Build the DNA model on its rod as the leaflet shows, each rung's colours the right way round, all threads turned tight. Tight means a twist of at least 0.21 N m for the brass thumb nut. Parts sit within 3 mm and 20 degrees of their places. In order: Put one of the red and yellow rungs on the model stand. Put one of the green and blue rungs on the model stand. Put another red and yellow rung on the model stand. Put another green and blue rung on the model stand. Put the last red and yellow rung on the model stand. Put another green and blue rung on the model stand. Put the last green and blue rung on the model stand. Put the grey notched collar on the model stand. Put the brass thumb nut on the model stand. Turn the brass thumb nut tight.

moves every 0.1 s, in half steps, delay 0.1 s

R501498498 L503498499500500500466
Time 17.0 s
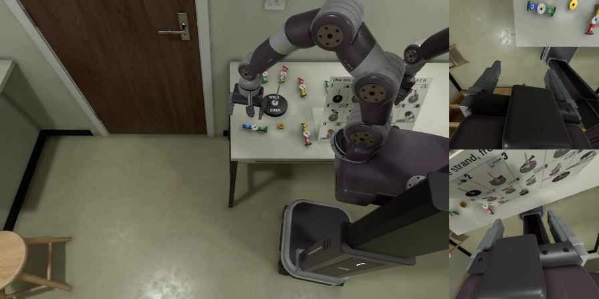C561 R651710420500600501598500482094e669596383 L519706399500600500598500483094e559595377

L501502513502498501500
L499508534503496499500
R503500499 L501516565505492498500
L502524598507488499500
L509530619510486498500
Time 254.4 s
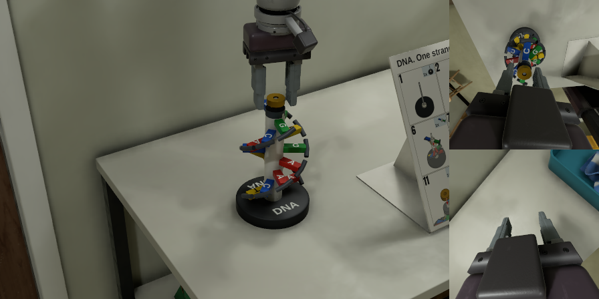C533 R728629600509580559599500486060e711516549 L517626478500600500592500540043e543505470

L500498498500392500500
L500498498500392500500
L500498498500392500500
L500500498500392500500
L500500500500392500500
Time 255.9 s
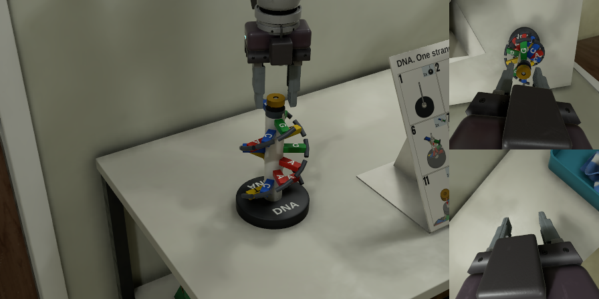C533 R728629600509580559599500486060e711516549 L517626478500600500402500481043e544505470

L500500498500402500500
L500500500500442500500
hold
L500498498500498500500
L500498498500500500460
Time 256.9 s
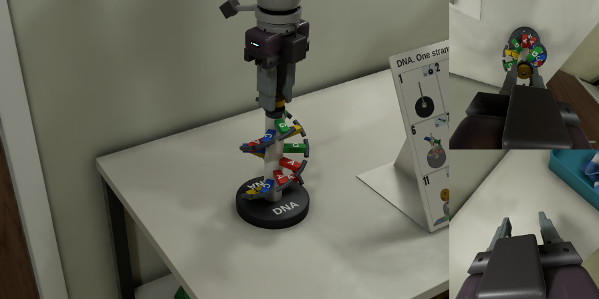C533 R728629600509580559599500486060e711516549 L517626478500600500426500433029e544505470

L500500498500588500500
L500500498500606500500
L500500498500608500500
L499500496500608500500
L499500496500608500500
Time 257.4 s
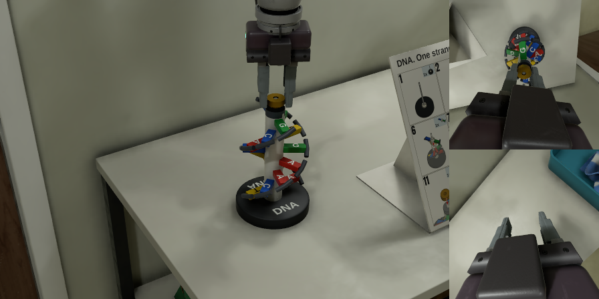C533 R728629600509580559599500486060e711516549 L517626478500600500402500518029e544505470

L497500496500608500500
L497500496500610500500
L497500496500610500500
L498500498500608500500
L498500498500608500500
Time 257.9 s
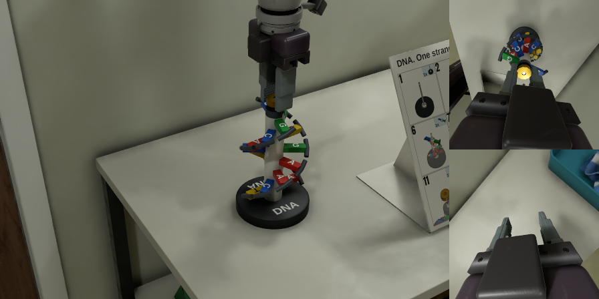C533 R728629600509580559599500486060e711516549 L517626478500600500463500593029e544505470

L498500498500608500500
L496500499500608500500
L496500499500608500500
L496500499500610500500
L496500501500608500500
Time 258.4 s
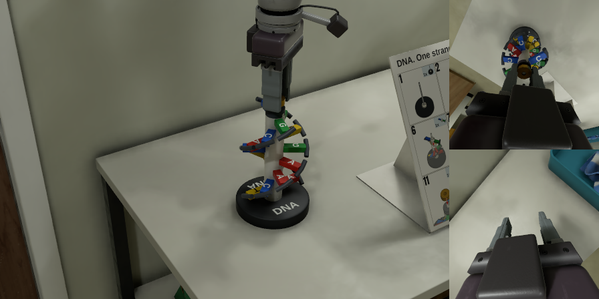C533 R728629600509580559599500486060e711516549 L517626478500600500559500581029e544505470

L496500501500608500500
L498500500500608500500
L498500500500608500500
L498500500502610500500
L498500500502610500500
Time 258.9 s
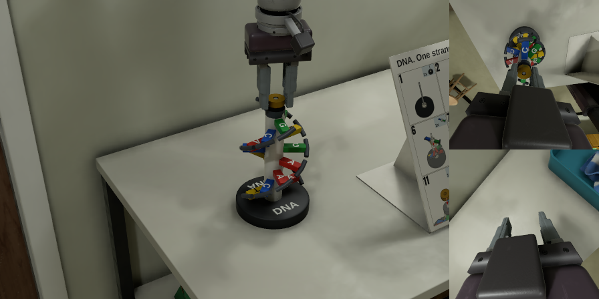C533 R728629600509580559599500486060e711516549 L517626478500600500600500504029e544505470

L498500500500608500500
L498500500500608500500
L500500500500610500500
L500500500500610500500
L500500500500598500500
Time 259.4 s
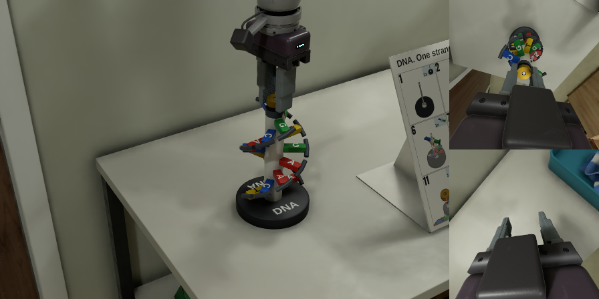C533 R728629600509580559599500486060e711516549 L517626478500600500548500412029e544505470

L500500500500560500500
hold
hold
L500500500500500500513
hold
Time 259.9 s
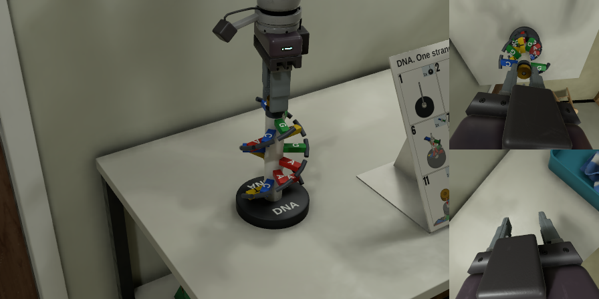C533 R728629600509580559599500486060e711516549 L517626478500600500523500403042e544505470

hold
L502498498500472500500
L502498498500428500500
L500500498500400500500
L500500498500392500500
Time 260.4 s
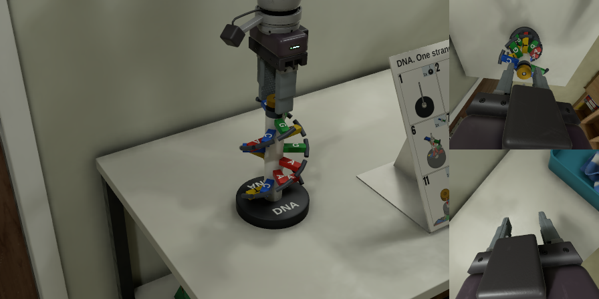C533 R728629600509580559599500486060e711516549 L517627478500600500562500422042e544505470

L500500498500392500500
L500498498500392500500
L500498500500392500500
L502498500500392500500
L502500498500392500500
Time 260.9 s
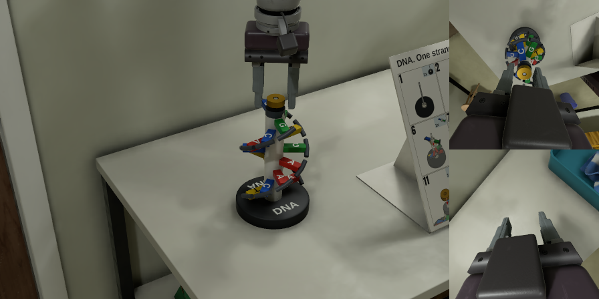C533 R728629600509580559599500486060e711516549 L517626478500600500599500511042e544505470

L500500498500390500500
L500500498500392500500
L500498498500392500500
L500498498500392500500
L500498500500392500500
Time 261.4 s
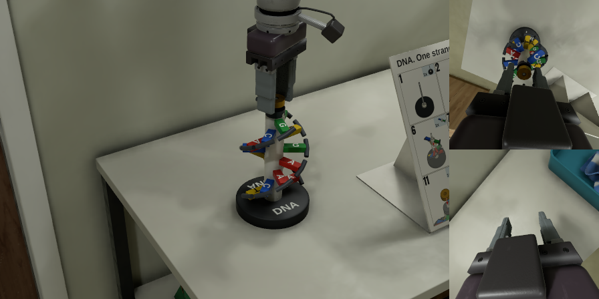C533 R728629600509580559599500486060e711516549 L517626478500600500543500590042e544505470

L500500500500392500500
L500500498500392500500
L502500498500392500500
L502498498500392502500
L500498498500392502500
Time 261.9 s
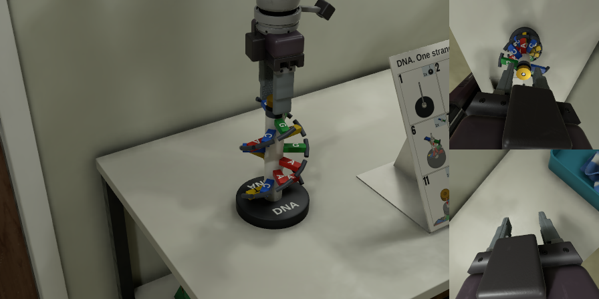C533 R728629600509580559599500486060e711516549 L517627478500600500447500585042e544505470

L500498500500394500500
L500500500500392500500
L500500498500390500500
L500500498500392500500
L500498498500392500500
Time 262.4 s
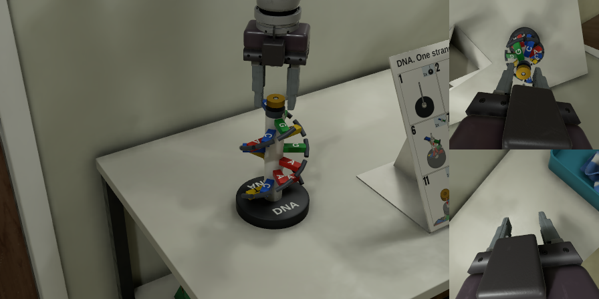C533 R728629600509580559599500486060e711516549 L517627478500600500401500510042e544505470

L500498498500392502500
L500498498500392502500
L502500500500420500500
L500500500500464500500
hold
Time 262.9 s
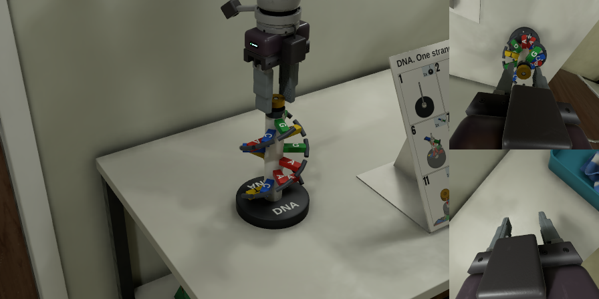C533 R728629600509580559599500486060e711516549 L517627478500600500427500431042e544505470

L500498498500500500460
L502498498500500500460
L500498498500500500473
hold
hold
L500498498500528500500
